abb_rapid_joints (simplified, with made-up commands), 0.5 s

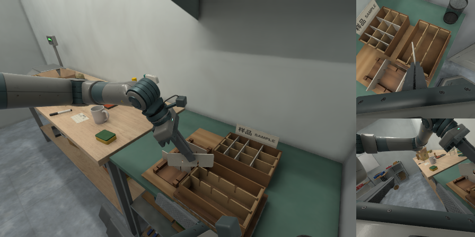R joints -4 11 6 133 -82 93 -17, 349 -59 230, -3 99 -13, 83 -5 -56, 128. L joints 63 30 -74 116 -126 77 33, 587 5 164, 33 -37 -87, -75 -66 -1, 2. Torso joints 826. Camera 266 -288 573, 58 63 -51, 71 -70 -4
T_ROB_R: MoveAbsJ [-4.4,11.4,6.0,132.6,-82.3,92.6,-17.1], v10, fine, tool0;
T_ROB_R: g_MoveTo 128.0;
T_ROB_L: MoveAbsJ [63.3,29.6,-74.3,116.4,-126.3,76.7,32.8], v10, fine, tool0;
T_ROB_L: g_MoveTo 2.2;
Set_torso [825.9];

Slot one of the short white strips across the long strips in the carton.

T_ROB_L: MoveAbsJ [62.2,14.3,-74.9,109.7,-140.6,91.7,60.4], v150, fine, tool0;
T_ROB_L: g_MoveTo 0.0;
